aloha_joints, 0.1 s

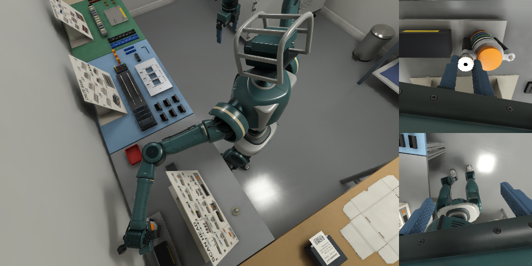R joints 154 35 -111 102 -37 99 -118, 324 -138 1352, 0 0 -100, 0 -100 0, 110. L joints 93 61 95 66 85 84 109, 23 762 1028, 0 0 -100, 83 -56 0, 24. Torso joints 486. Base. Camera -155 575 2004, 32 -31 -90, -76 -65 -5
[1.629, 1.062, 1.652, 1.147, 1.492, 1.462, 1.910, 0.22, 2.681, 0.611, -1.933, 1.780, -0.650, 1.734, -2.065, 1.00, 0.486, 0.000, 0.000, 0.000]

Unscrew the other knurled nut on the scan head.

[1.626, 1.061, 1.651, 1.143, 1.494, 1.465, 2.428, 0.17, 2.681, 0.611, -1.933, 1.780, -0.651, 1.733, -2.065, 1.00, 0.486, 0.000, 0.000, 0.000]
